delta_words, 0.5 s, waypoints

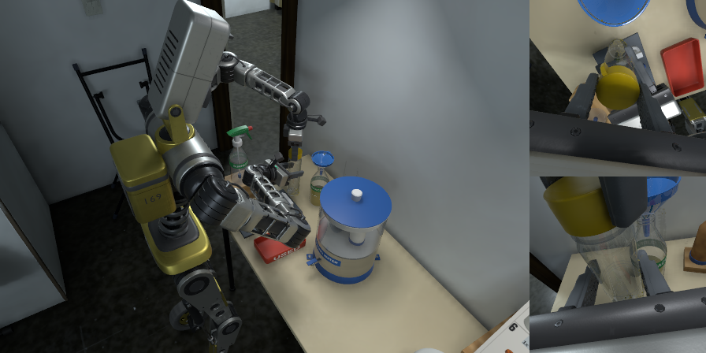R 107 967 1084, 76 35 55, 59 1 -81, 47. L 102 882 1080, 0 100 0, -15 0 -99, 49. Base. Camera 1151, -1 68 73, 100 1 0

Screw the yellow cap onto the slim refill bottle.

R right 0 tipaway 0 close 9 L right 0 cw 3 open 28 B500500500
